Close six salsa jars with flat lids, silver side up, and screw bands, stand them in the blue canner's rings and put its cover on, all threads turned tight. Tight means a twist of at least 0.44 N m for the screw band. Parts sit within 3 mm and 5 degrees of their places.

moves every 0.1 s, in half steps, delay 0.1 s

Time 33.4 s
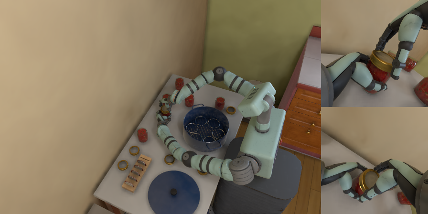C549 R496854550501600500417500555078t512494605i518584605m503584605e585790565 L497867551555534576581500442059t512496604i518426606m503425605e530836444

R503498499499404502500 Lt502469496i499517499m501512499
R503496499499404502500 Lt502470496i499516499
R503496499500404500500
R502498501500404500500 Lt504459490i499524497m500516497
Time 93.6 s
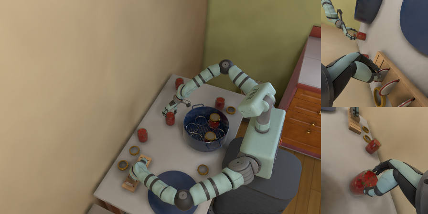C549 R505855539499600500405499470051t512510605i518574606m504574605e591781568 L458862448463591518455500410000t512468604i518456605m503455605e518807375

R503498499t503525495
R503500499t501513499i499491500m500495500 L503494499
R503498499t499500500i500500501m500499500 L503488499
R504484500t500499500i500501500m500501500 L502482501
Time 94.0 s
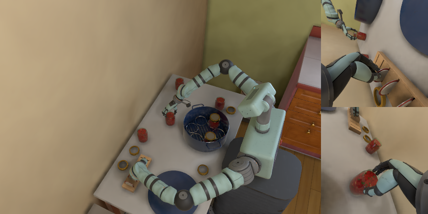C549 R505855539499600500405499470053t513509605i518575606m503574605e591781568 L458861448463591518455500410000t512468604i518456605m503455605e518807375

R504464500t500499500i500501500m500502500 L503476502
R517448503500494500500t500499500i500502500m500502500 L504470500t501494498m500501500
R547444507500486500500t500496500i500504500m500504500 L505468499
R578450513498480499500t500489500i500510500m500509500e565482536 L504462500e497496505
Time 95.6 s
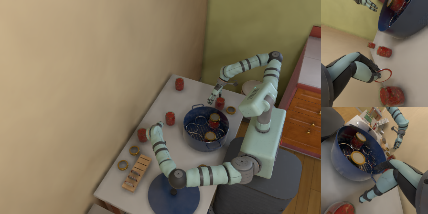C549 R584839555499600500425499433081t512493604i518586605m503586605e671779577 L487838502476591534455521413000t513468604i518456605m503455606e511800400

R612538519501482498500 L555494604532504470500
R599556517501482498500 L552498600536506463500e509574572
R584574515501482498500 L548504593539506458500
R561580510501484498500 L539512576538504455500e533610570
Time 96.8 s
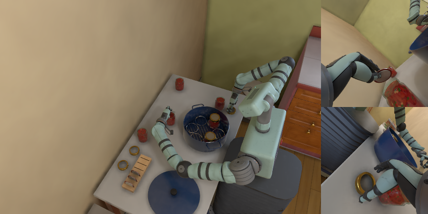C549 R611867560500600500441500419081t512493604i518586605m503586605e682782571 L504843535525564572479577439000t513468604i518456605m503455606e522835428

R501496498500500500500
R501496498
L500496496
R499496495 L500496493
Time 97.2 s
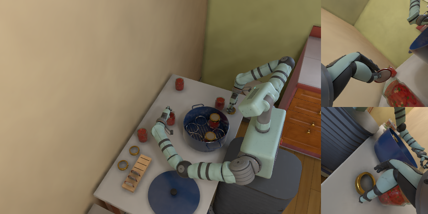C549 R611867560500600500441500419081t512493604i518586605m503586605e682782571 L504843535525564572479577439000t513468604i518456605m503455606e522835428

hold
R499496497
hold
hold
R501510498t500503500i500497500m500497500 L504500505498498499500
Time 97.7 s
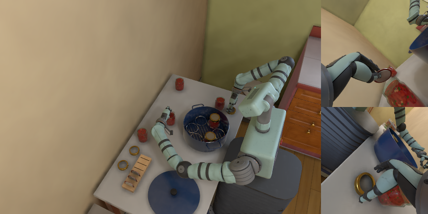C549 R610867560500600500441500419081t512493604i518586605m503586605e681782571 L503843535525564572479577439000t513468604i518456605m503455606e522835428

R501524498t500505501i500497501m500499500 L503502511499498497500
R500526500t500513502i500492502m500496500 L500504507e510510518
R500522500t500503500i500498500m500499500 L501506498e511514509
R501512498t500508501i500495500m500497500 L501508491e508512502
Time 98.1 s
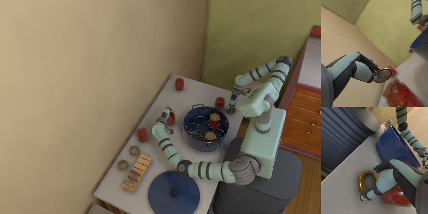C549 R610873560500600500441500419068t513501606i518580607m503583605e677783574 L503845537525564572480577439000t513468604i518456605m503455606e523837430

R502500497t500494499i500503499m500499500 L500504488e508510502
L500504488e508510502
Rm500501500 L501506491e508510502
L498508492
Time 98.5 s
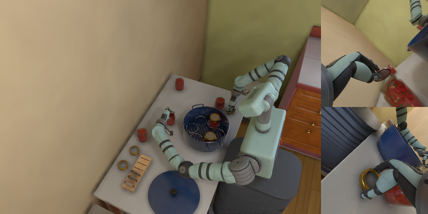C549 R610874560500600500441500419071t512499605i518581606m503582605e677783574 L503846535525564572480577439000t513468604i518456605m503455606e525839430

L498508492
hold
hold
hold
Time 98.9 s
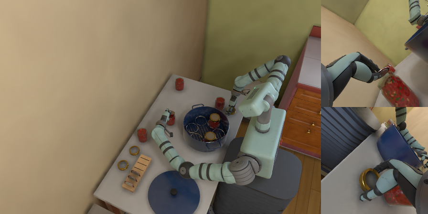C549 R610874560500600500441500419074t512496605i518582606m503583605e677783574 L503848534525564572480577439000t513468604i518456605m503455606e525840429

Rt500505500i500495500m500495500 L502498497497500501500t501497499i499502499m500501499
Rt500511500i500490500m500489500 L500498496495500501500t500501500i500500501m500500501
Rt500511500i500489500m500488500 L500498496495500501500i500499500m500499500
R501492498t500501500i500501500m500501500 L502498497494500503500t500501500i500498500m500498500
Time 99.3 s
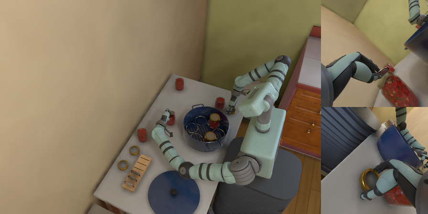C549 R610874560500600500441500419061t513502605i518576606m503576605e677783574 L503849534525566571480575437002t513469604i518455606m503455606e525839429

R501472498t500508501i500497501m500501500 L501498498490498506500t500502500i500496500m500497500
R499448497t501519500i500491500m500497499 L501498498488498505500t500502500i501495500m500497500
R496420495500502500500t501524498i500484499m500492499 L503498495485500505500t500509500i501486499m500491500
R490398494500504500500m500492499 L501496494484502507500t500513500i500483499m500486500
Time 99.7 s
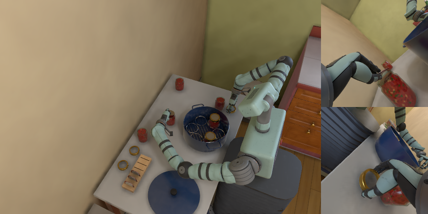C549 R610866560500600500441500419059t513505605i518576606m503576605e683782570 L503849534522572565478569431006t512472605i518454606m503452606e522836428

R481386493500508500500t501524497i499483499m500490499 L500492493485500505500t500517500i500481499m500483500
R468386491500510500500 L496492486486498504500t500518500i499481500m500483500
R450392487500512500500t502524497 L493492477490498497500t500518500i500482500m500482500
R433400484498514499500 L488492470494494490500t500518499i500483499m500482499
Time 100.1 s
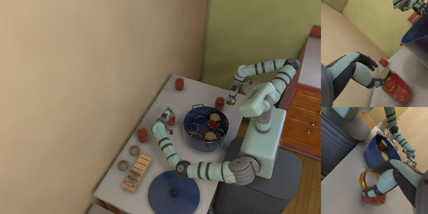C549 R606845559500600501437500422058t512505605i518575606m503576605e687781566 L502849533520579558476561424042t512488605i518434606m503434606e520833427

R413418482497516501500 L485500475491484472500t500516498i500486499m500482499
R399438478499518502500 L483510485486476452500i500490499
R390460475499518502500 L484518495487472444500i500493499
R383478473499516502500 L484524500487470444500
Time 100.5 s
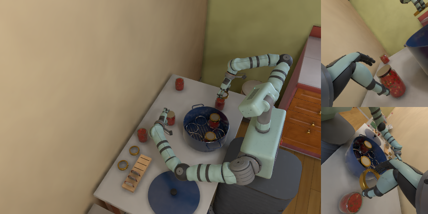C549 R588828556501600500428501430058t513505605i518575605m503575605e675778574 L499850528530578554497558418081t512508603i518414605m503412605e519832423

R381496474501516503500 L488530505487470444500e504504505
R381508474501516503500 L493536508490470443500e507508509
R383516473499514502500 L499534509492470442500e509514508
R384522472501514503500e377498509 L506534510492470442500e509518505
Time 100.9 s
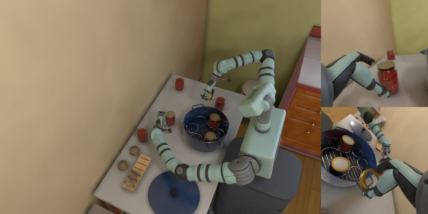C549 R562827551501600500420501440058t513505605i518575605m503575605e650776583 L497857530550565557539542418081t512510603i518412605m503411605e520834423

R383524473501514503500e376500497 L511530509494472443500
R383526473501516503500e379508489 L515524511496472444500
R385530474501516503500e382510479 L519520516496476451500
R388532474501518503500 L524518519498480464500
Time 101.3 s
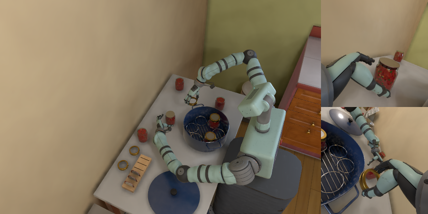C549 R534833545501600500414501450058t513505605i518575605m503575605e618777581 L499864533561540568571510430081t512510603i518412605m503411605e522838423

R391534476502520504500 L526512520499488481500
R400538476502518504500 L522506518
R419538480501518503500 L513500510
R439536485501516503500
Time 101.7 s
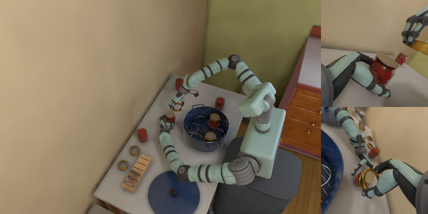C549 R512841540501600500408501462058t513505605i518575605m503575605e598781573 L504867538561533572576500435081t512510603i518412605m503411605e523839425

R464530490502510504500 L503496499
R485524494501506503500
R498512496 L504496498
hold
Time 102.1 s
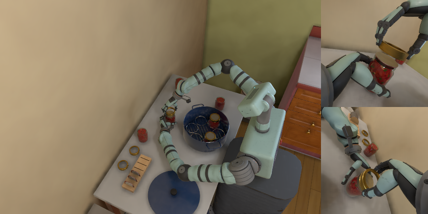C549 R505847539500600500405500468058t513505605i518575605m503575605e593784571 L503867538561533572576501435081t512510603i518412605m503411605e523839425

R501498498
hold
hold
Rt500524497m501491499
hold
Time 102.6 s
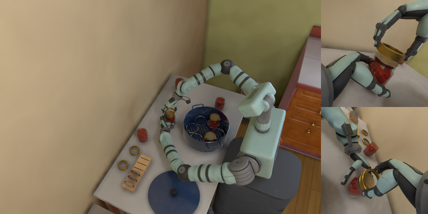C549 R504848539500600500405500468058t513505605i518575605m503575605e593784571 L504867538561533572576501435081t512510603i518412605m503411605e523839425

hold
hold
hold
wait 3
L505498503t500489501i500506500m500506500
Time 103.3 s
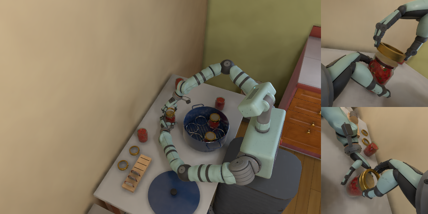C549 R504848539500600500405500468058t512505605i518575605m503575605e593784571 L504867538561533572576501435081t512510603i518412605m503411605e523839425

L508500507t500484501i500512500m500512500
Rt502524497 L507498504t500484501i500513500m500512500
Lt500493500i500511500m500512500
Lt501495500i500504500m500501500
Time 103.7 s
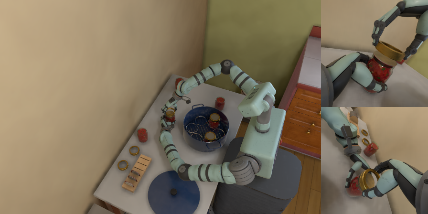C549 R504848539500600500405500468058t512505605i518575605m503575605e593784571 L504867539561533572576501435062t512498604i518423605m503423605e524840426

Lt501484500i499509501m501502500
Lt501474498i499514500m501504500
Lt502472497i499518500m500507500
Lt502473496i500520499m500509499
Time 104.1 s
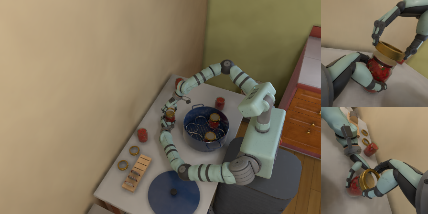C549 R504848539500600500405500468058t512505604i518575605m503575605e593784571 L504867539561533572576501435060t512495604i518423605m503422605e524840426

hold
hold
hold
Rt503524498i498484499
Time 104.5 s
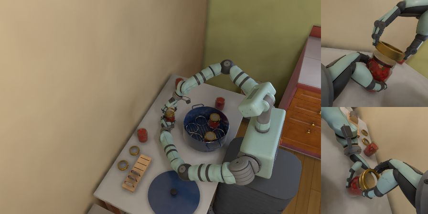C549 R504848539500600500405500468058t512505604i518575605m503575605e593784571 L504867539561533572576501435060t513495604i518423605m503422605e524840426

hold
hold
R506504497505500515500
R512510495508500526500e514490508
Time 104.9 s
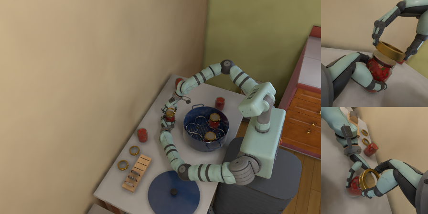C549 R504849539496600501405496469058t514504605i517575605m503575605e594783571 L504867539561533572576501435060t513495604i518423605m503422605e524840426

R513510494506500525500 L505494499500500500500
R510508494503500518500
R502506497501500510500
R496504500t500524497i500484499e490504494 L501496498
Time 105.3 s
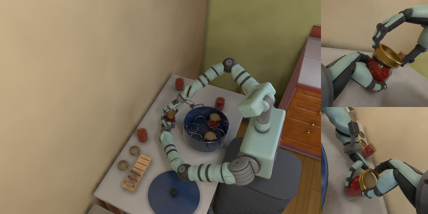C549 R505851539482598504407484468058t514504605i517575605m503575605e597783573 L505867539561533572576500435060t512495604i518423605m503422605e523840426

R493504500500500493500
R494502499497500485500
R494502499495500481500
R497502498495500481500
